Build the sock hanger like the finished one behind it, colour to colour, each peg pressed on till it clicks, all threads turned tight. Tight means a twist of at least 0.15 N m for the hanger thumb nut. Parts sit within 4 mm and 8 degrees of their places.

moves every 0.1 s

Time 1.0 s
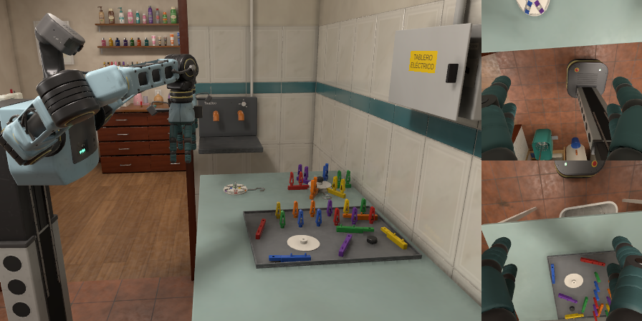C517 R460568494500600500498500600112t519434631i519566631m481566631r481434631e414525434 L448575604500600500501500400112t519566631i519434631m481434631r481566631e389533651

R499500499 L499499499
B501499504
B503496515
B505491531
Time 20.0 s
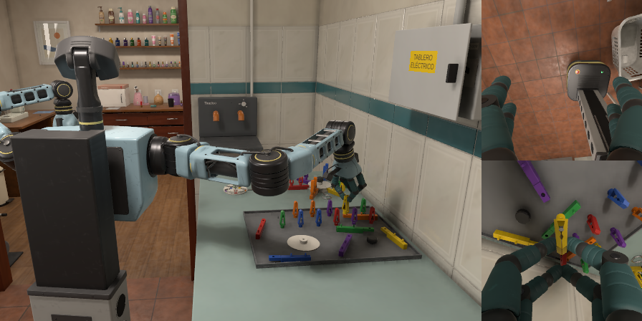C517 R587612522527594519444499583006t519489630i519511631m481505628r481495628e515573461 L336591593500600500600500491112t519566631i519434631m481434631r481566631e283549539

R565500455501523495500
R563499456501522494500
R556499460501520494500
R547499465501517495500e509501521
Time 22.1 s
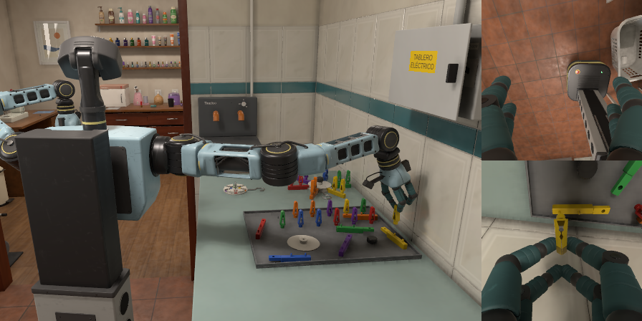C517 R616611504540591510476500597006t519489630i519511631m481505628r481495628e523571474 L337591594500600500600500491112t519566631i519434631m481434631r481566631e284549541

hold
hold
hold
R503500499t500525486i500459467m500467474r500533474
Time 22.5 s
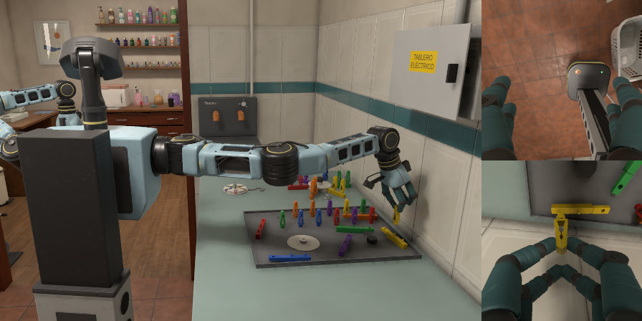C517 R616612504540591510476500597006t519489630i519511631m481505628r481495628e523571474 L337591595500600500600500491112t519566631i519434631m481434631r481566631e284550541

R509502499501501500500t500529482i500456460m500463467r500537467
R514507500t500530481i500455459m500463466r500537466
R516512500i500455458
R512519499500501500500m500463466
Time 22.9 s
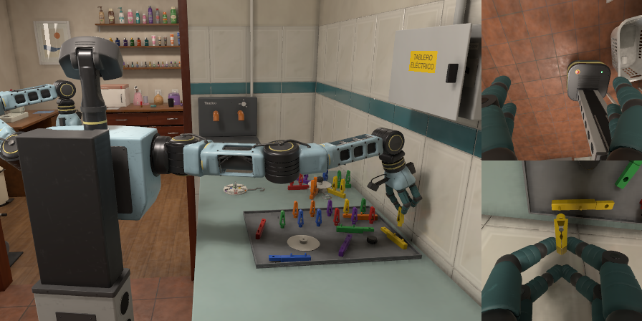C517 R620614504539591510477499597005t519489630i519511631m481505628r481495628e525571480 L337591595500600500600500491112t519566631i519434631m481434631r481566631e284549541

R508523499500501500500
R504524498
R502521499
R501518499
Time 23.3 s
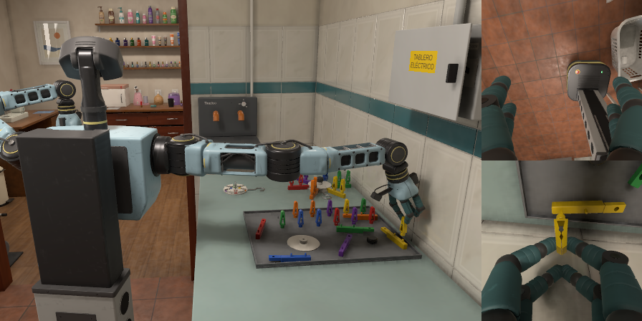C517 R623622504539591510478499597005t519489630i519510631m481505628r481495628e526573485 L337591595500600500600500491112t519566631i519434631m481434631r481566631e284550541

R501514500
R501512499
R501510499
R501511499
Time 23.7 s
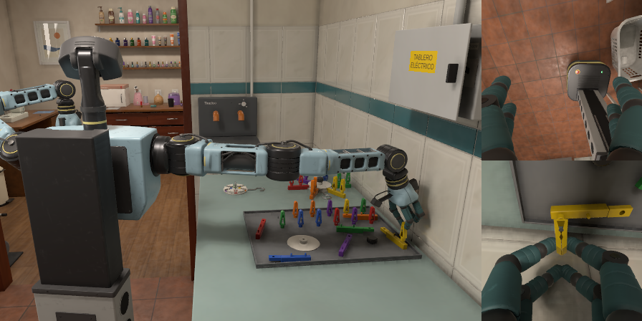C517 R623626504539591510478499597005t518489630i519510630m481505628r481495628e526574487 L337591595500600500600500491112t519566631i519434631m481434631r481566631e284549541

R502512499
R504513499
Rt500531479i500456462
R503510499
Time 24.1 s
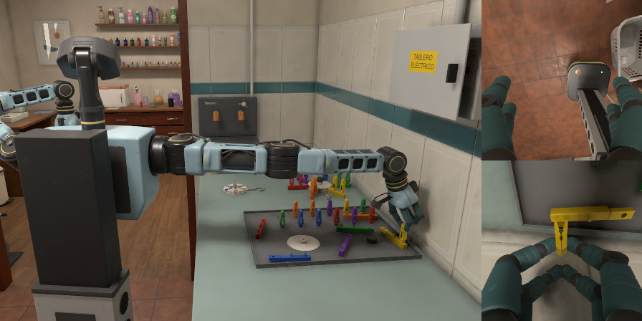C517 R623627504539591510478498598005t518489630i519510630m481505628r481495628e527574490 L336592595501600500600499491112t519566631i519434631m481434631r481566631e284549541

hold
R504510499
hold
hold
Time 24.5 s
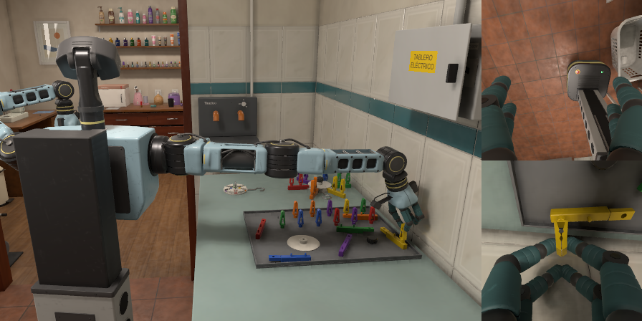C517 R623627504539592510478498598005t518489629i519510630m481505628r481495628e527574491 L336592595501600500600499491112t519566631i519434631m481434631r481566631e284549541

hold
R504508499t501517492i500473485m500478486r500522486
R504507499t500501500i500501500m500501500r500501500
R504505499t500498500i500502500m500502500r500498500
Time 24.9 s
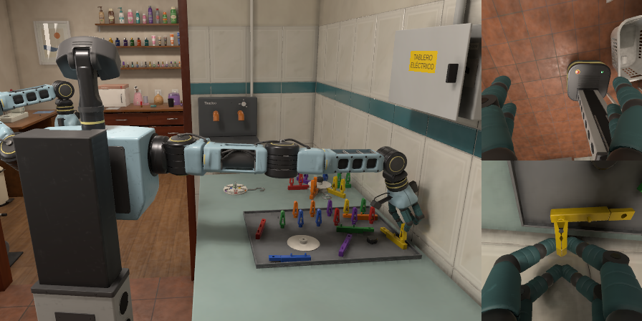C517 R623627504539592510478499598007t518489629i519512630m481506629r481495629e527574491 L336592595501600500600499491112t519566631i519434631m481434631r481566631e284549541

R503502499t500496500i500504500m500504500r500496500
R500495499t500492500i500506499m500509500r500490500
R496488499t501491501i500507500m500510502r500489502
R494481500500499500500t501495501i500505500m500509502r500490502
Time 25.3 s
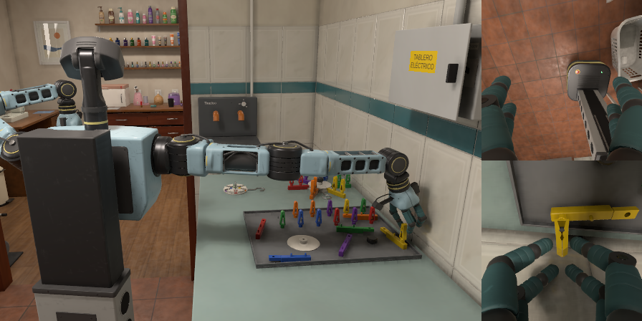C517 R624628504539592510478499597021t518481630i519518630m481514629r481486629e527574488 L338591595500600500600500491112t519566631i519434631m481434631r481566631e284550541

R493477503500497500500m500506502
R491475512499491500500m500504501r500496501
R488475523498484501500
R483479536496474501500m500502500
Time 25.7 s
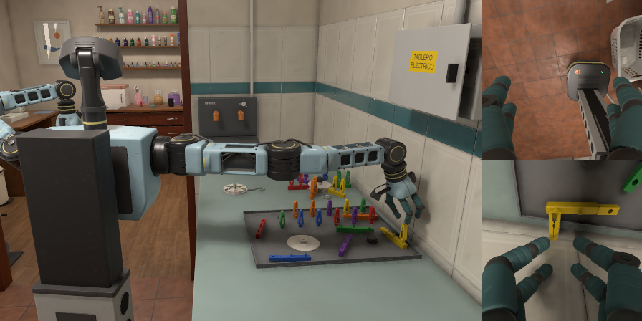C517 R622620508537592512470500595026t519479631i519521631m481519631r481480631e526572485 L337591595500600500600500491112t519566631i519434631m481434631r481566631e284549541

R477483549496465501500
R470490559496458499500
R464495566496453498500e502504502
R460498568497450497500
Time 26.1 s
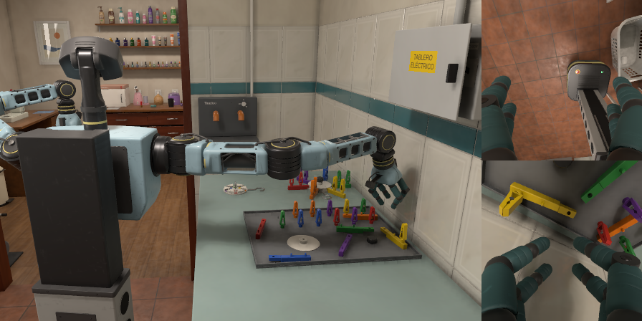C517 R614616526530593522433505574026t519479631i519521631m481521631r481480631e526572486 L337591595500600500600500491112t519566631i519434631m481434631r481566631e284550541

R458499568499448496500
R459501565500450495500
R461504560501453494500
R466506550502461494500
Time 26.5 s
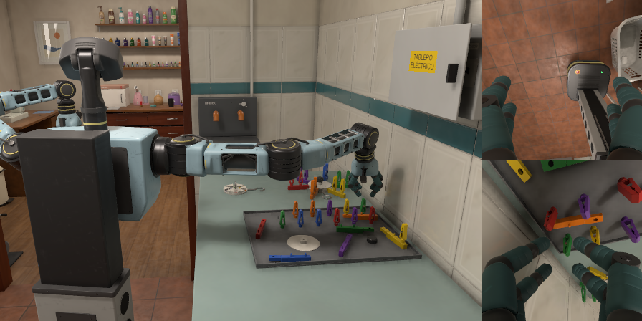C517 R601616549520592534404510527026t519479631i519521631m481521631r481480631e527573488 L337591595500600500600500491112t519566631i519434631m481434631r481566631e284550541

R473508539503469495500
R481509526503479496500
R488508515502487498500
R494506506
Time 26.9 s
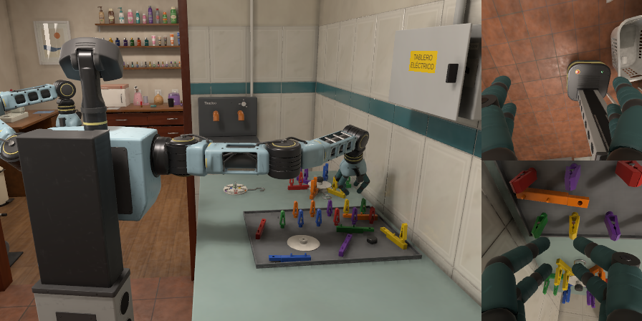C517 R595619560513590541401515499026t519479631i519521631m481521631r481480631e527573490 L337591595500600500600500491112t519566631i519434631m481434631r481566631e284550541

R497502502
hold
hold
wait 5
R497502500
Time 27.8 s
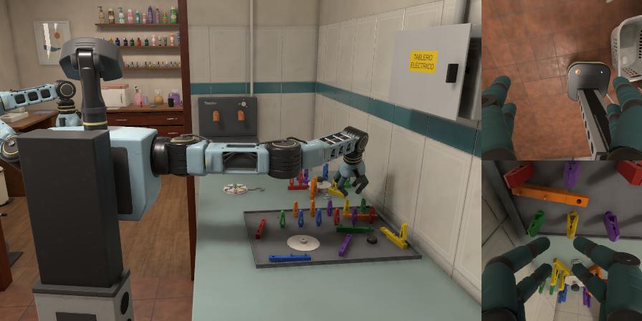C517 R594620560513590541401515497026t519479631i519521631m481521631r481480631e527573490 L337591595500600500600500491112t519566631i519434631m481434631r481566631e284550541

R495507502
R494513506500499499500
R493519509
R493521510
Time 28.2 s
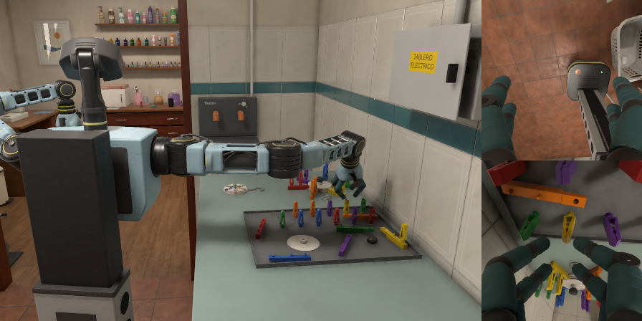C517 R593625563513590541401516496026t519479631i519521631m481521631r481480631e527573490 L337591595500600500600500491112t519566631i519434631m481434631r481566631e284550541

R495521509500499500500t500504500i500496500m500495500r500505500
R497516507
R498511504m500495500r500505500
R498505502t500504500i500496500m500495500r500505500
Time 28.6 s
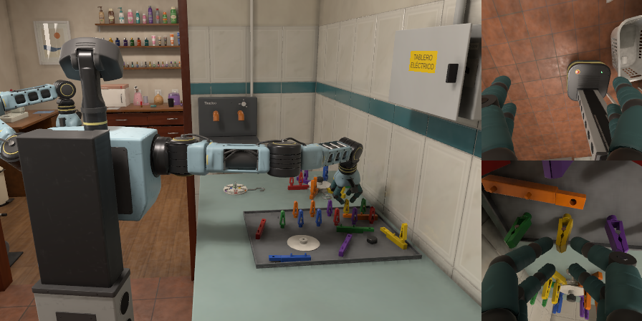C517 R592630565512590541401516495018t519483631i519517631m481516631r481485631e527574492 L337591595500600500600500491112t519566631i519434631m481434631r481566631e284550541

Ri500496500m500495500r500505500
Rt500504500m500495500r500505500
Rt500504500i500496500m500496500
Rt500504500i500496500
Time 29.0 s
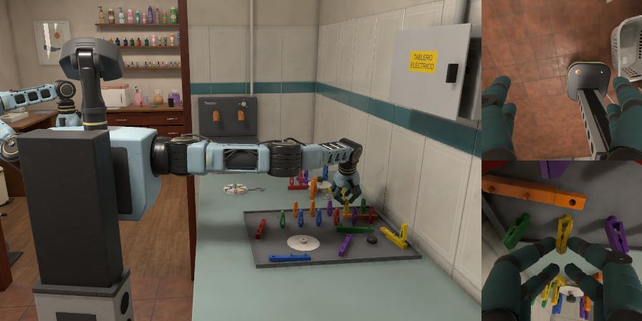C517 R592631565512590541401516495011t519487631i519514631m481511631r481490631e527574493 L337591595500600500600500491112t519566631i519434631m481434631r481566631e284550541

Rt500503499i500495498m500494498r500506498
Rt500512494i500480490m500481490r500520489
Rt500520488i500468480m500470480r500531479
Rt500522487i500465477m500469477r500531477
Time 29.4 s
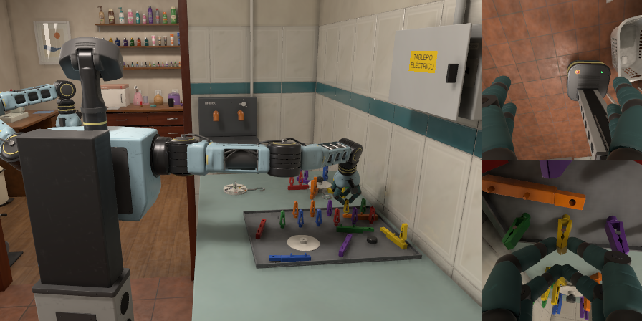C517 R592631565512590541401516495006t519490629i519512630m481505629r481495629e527574493 L337591595500600500600500491112t519566631i519434631m481434631r481566631e284550541

Rt500522488
Ri500465477
Rm500470478
R499497500
R499494500
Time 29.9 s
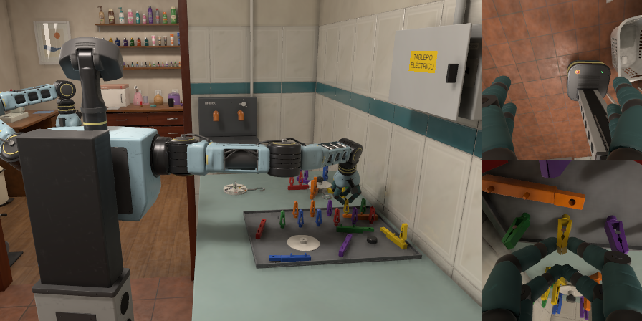C517 R592631565512590541401515495006t519490629i519512630m481505629r481495629e527574493 L337591595500600500600500491112t519566631i519434631m481434631r481566631e284550541

R500487499500503500500
R501477499500508502500
R503468496499515504500
R506462492498524505500
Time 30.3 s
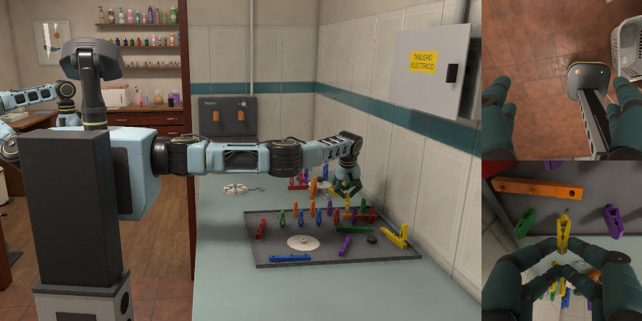C517 R593623565514591539401513506006t519490629i519512630m481505629r481495629e527573493 L337591595500600500600500491112t519566631i519434631m481434631r481566631e284550541

R511461483497532506500
R517465471496540506500
R524473457496544504500
R530483445495546502500
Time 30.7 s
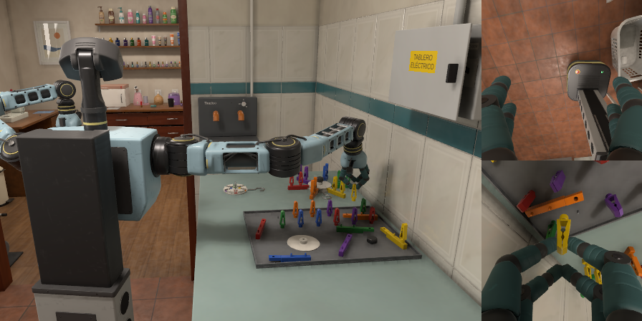C517 R598613555523593528412508546006t519490629i519512630m481505629r481495629e527572492 L337591595500600500600500491112t519566631i519434631m481434631r481566631e284550541

R533491435496545499500e499502487 Le499500500
R535497430497545497500
R534500429498543495500
R532503430498541494500
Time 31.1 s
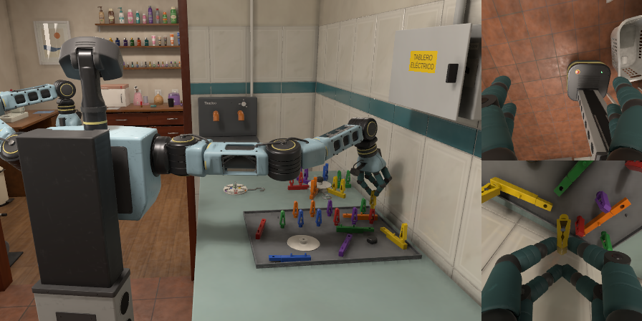C517 R610612532535593510445511583006t519490629i519512630m481505629r481495629e526572487 L337591595500600500600500491112t519566631i519434631m481434631r481566631e284550541

R527505437499536493500
R522507448500529493500
R516509461500521494500
R510509475500514496500
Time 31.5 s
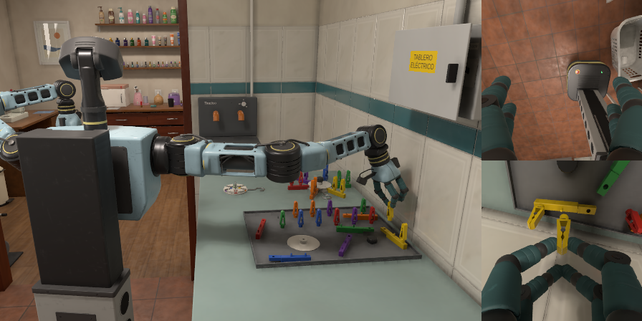C517 R616614517542591499472514595006t519490629i519512630m481505629r481495629e525572483 L337591595500600500600500491112t519566631i519434631m481434631r481566631e284550541

R505507486
hold
R500501497500501499500
hold
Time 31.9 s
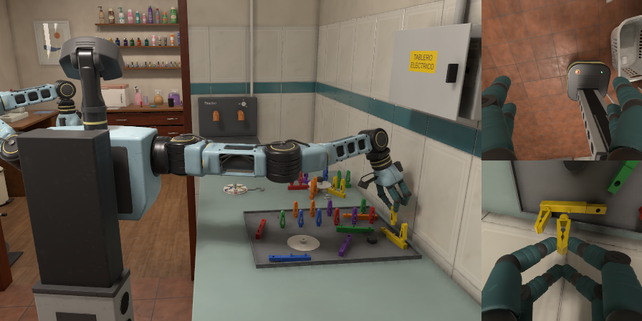C517 R618616514543590496479515597006t519490629i519512630m481505629r481495629e525572482 L337591595500600500600500491112t519566631i519434631m481434631r481566631e284550541

hold
hold
R500500499502499501500t500524486i500461470m500466472r500534472
R503502500504498502500t499528482i500457463m500462466r500538466
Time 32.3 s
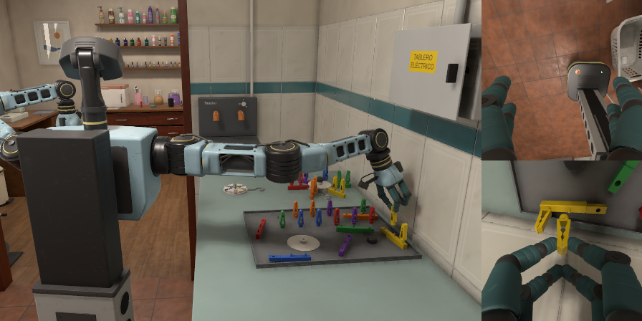C517 R618616514543590497478514597006t519490629i519512630m481505629r481496629e525572482 L337591595500600500600500491112t519566631i519434631m481434631r481566631e284550541

R506507500506497503500i500456462m500462465r500539465
R508511500507496503500r500539464
R506515500506497503500m500461464
R504518499
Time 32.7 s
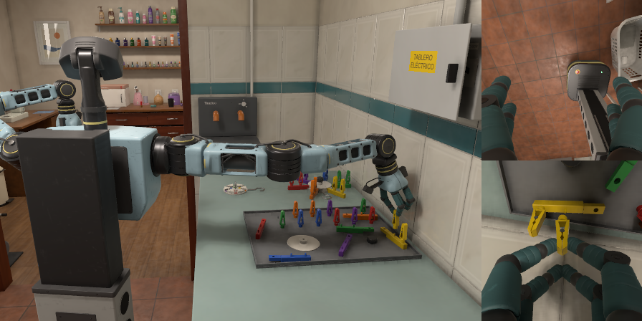C517 R620621514540592504474506596005t518490629i519511630m481505629r481496629e526573486 L337591595500600500600500491112t519566631i519434631m481434631r481566631e284550541

R501517499
R500515499
R500512499
R500511499
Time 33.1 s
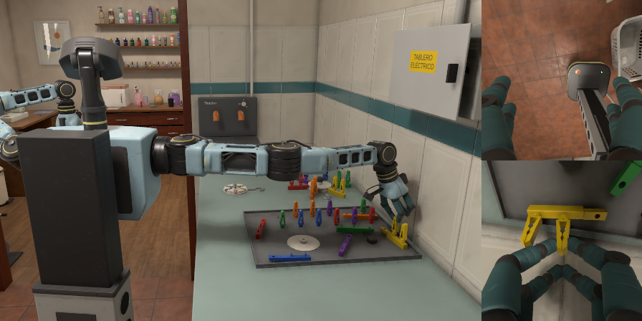C517 R621625514539592505474505596005t518490629i519511630m481505629r481496629e526574487 L337591595500600500600500491112t519566631i519434631m481434631r481566631e284550541

R501512499
R503514499
R504515499
R505515499t501529480i500457463
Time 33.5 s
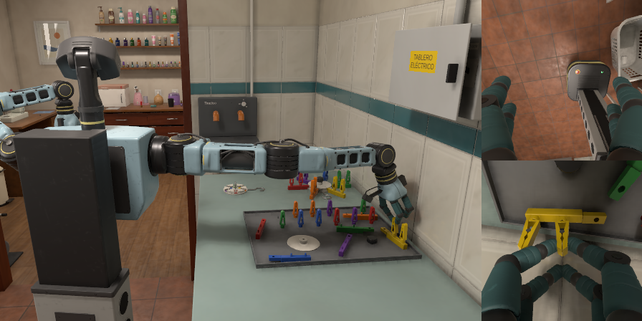C517 R620627514539592506474505596005t517490629i519511630m481505629r481496629e527574489 L336592595501600500600499491112t519566631i519434631m481434631r481566631e284550541

hold
hold
hold
hold
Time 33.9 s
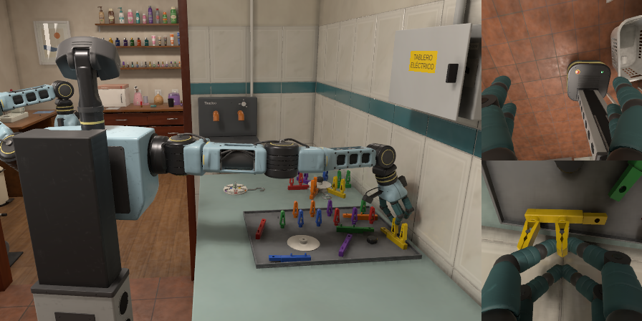C517 R620627514539592506474505596005t517490628i519511630m481505629r481496629e527574490 L336592595501600500600499491112t519566631i519434631m481434631r481566631e284550541

R505507499t501527484i500460469m500464469r500536469
R505502499t501525486i500462472m500466472r500534472
R504493499500498499500t501524487i500463474m500467474r500533474
R503483499499496500500t501523487i500464475m500468475r500532475
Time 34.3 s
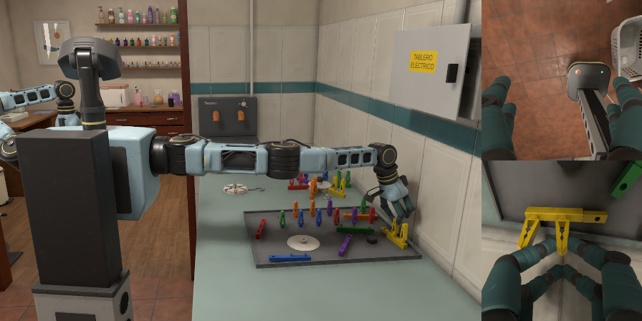C517 R621626514539592506473505596006t518490629i519511630m481505629r481496629e527574490 L337592595500600500600500491112t519566631i519434631m481434631r481566631e284550541

R498467501498489501500t501522487i500465476m500469476r500531476
R489454503496482502500t500522488m500469477r500530477
R470451509495473503500i500466477m500470478r500530478e497499479
R455454516494468503500e495502468
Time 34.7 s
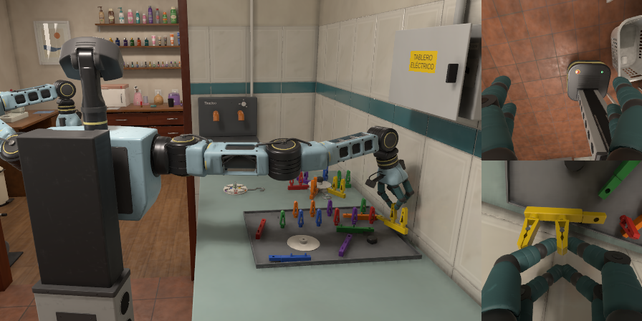C517 R617613517534593510453508588006t518490629i519512630m481505629r481496629e526572487 L337591595500600500600500491112t519566631i519434631m481434631r481566631e284550541

R453464527494466503500t500521489i500466478e496503475
R458474538495467503500
R462484548496469503500
R461491555498472503500i500467478m500471479r500529479
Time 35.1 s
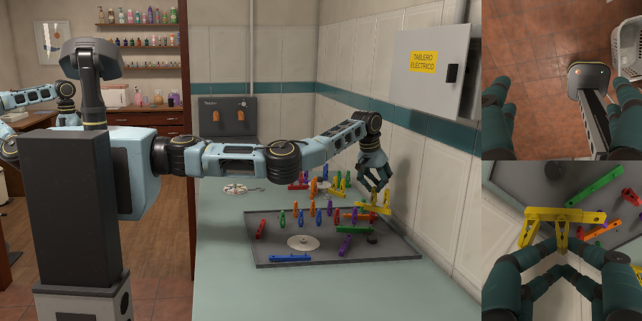C517 R605606528528595515428510568006t518490629i519512630m481505629r481496629e525573482 L337591594500600500600500491112t519566631i519434631m481434631r481566631e284550541

R454495557499474503500
R446496556500475503500
R440497555500476503500
R437497554501476503500
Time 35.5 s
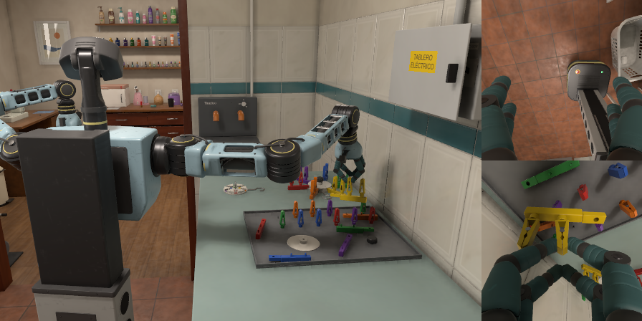C517 R587604549520596521410509542006t518490629i519512630m481505629r481496629e526572484 L337591595500600500600500491112t519566631i519434631m481434631r481566631e284550541

R436497554501476502500
R436497554501476502500
R435497555502475501500
R435496554503475501500
